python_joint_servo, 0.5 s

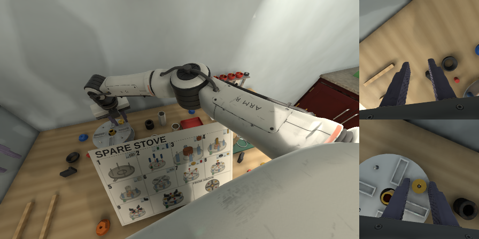R joints 88 -13 -107 41 -92 65 -131, 622 80 907, 31 5 -95, 14 -99 0, 37. L joints 108 57 -117 76 102 -81 72, 517 429 976, 0 0 -100, 84 -55 0, 36. Torso joints 402. Base. Head -24 49. Camera 142 -32 1369, 60 -27 -75, -41 -91 0
right.servo_j([1.540, -0.222, -1.869, 0.714, -1.610, 1.138, -2.287])
right.gripper.move(0.037)
left.servo_j([1.887, 0.999, -2.039, 1.332, 1.788, -1.422, 1.265])
left.gripper.move(0.036)
torso.move(0.402)
base.move(0.000, 0.000, 0.000)
head.move(-0.418, 0.849)

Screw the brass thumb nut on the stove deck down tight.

right.servo_j([1.607, -0.167, -1.849, 0.820, -1.598, 1.176, -2.250])
left.servo_j([1.873, 0.946, -2.025, 1.343, 1.793, -1.413, 1.424])
